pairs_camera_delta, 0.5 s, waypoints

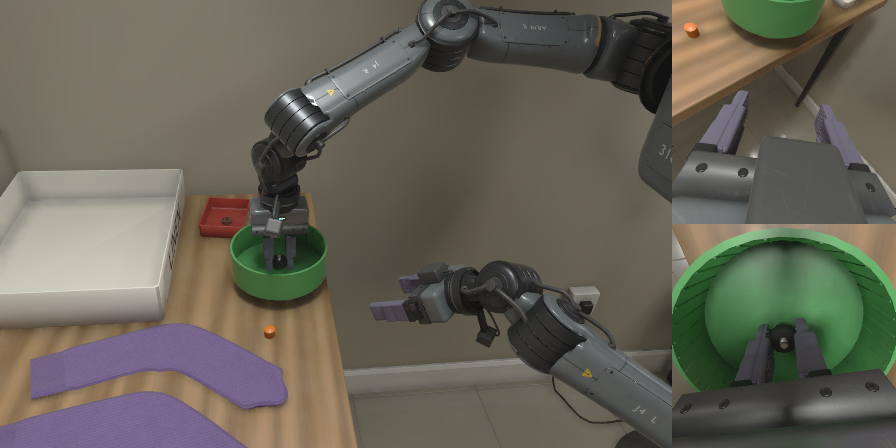R -102 66 981, -6 83 56, -98 5 -18, 26. L 94 120 894, -68 16 72, 61 -42 67, 75. Base. Camera 649, 5 -83 -56

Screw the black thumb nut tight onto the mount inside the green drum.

R: position x=+1 y=+4 z=+3 rotation rx=-0.5 ry=+7.3 rz=+4.9 grip=-26 | L: position x=+0 y=+0 z=+0 grip=-1 | base forward=+0 left=+0 turn_left=+0.0
